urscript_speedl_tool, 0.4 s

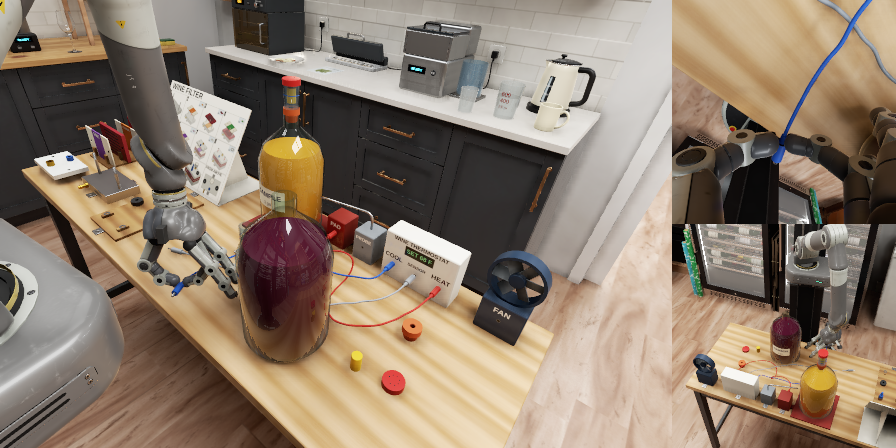R -283 556 571, 4 97 -22, 100 -4 3, 5, tips 0 -18 158, 30 102 173, 0 11 160, -30 106 171. Base. Camera 610, 3 56 83, 100 -6 0

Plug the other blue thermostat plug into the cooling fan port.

speedl(in_tool([0.005, 0.006, -0.013, 0.00, -0.04, 0.01]), a=5)
rq_move(255)
set_thumb([0.000, 0.000, 0.000])
set_index([0.000, 0.000, 0.000])
set_middle([0.000, -0.003, -0.003])
set_ring([0.000, 0.000, 0.000])
set_base([0.000, 0.000, 0.000])
